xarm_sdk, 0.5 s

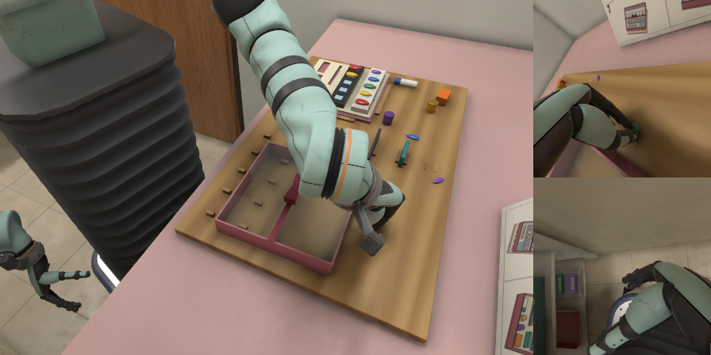R 136 -236 551, 67 57 -47, -5 -60 -80, 81, tips 13 -10 103, 18 89 104, 3 90 105. L 578 131 829, 0 -2 -100, -27 -96 2, 0, tips 12 -31 104, 14 -47 105, 5 -37 63. Base. Camera 661 -176 1255, -47 48 -74, 74 68 -2
right.set_servo_cartesian([135.6, -236.5, 551.1, -120.4, -21.8, -37.2])
right.set_gripper_position(850)
right.move_thumb(12.7, -10.5, 103.3)
right.move_index(17.8, 89.1, 104.2)
right.move_middle(3.4, 89.7, 105.3)
left.set_servo_cartesian([577.9, 131.4, 828.8, 178.7, -0.1, -15.6])
left.set_gripper_position(0)
left.move_thumb(12.4, -30.8, 104.4)
left.move_index(13.6, -47.4, 105.2)
left.move_middle(5.3, -36.6, 62.8)
base.move(0.0, 0.0, 0.0)

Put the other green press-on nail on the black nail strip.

right.set_servo_cartesian([135.7, -236.4, 551.1, -120.5, -21.8, -37.2])
right.move_thumb(12.6, -10.3, 103.3)
right.move_index(17.8, 89.0, 104.3)
right.move_middle(3.4, 89.6, 105.3)
left.set_servo_cartesian([575.1, 148.5, 827.0, 178.8, -0.1, -23.7])
left.move_thumb(12.9, -30.9, 103.8)
left.move_index(12.6, -48.3, 106.2)
left.move_middle(4.5, -36.6, 62.3)
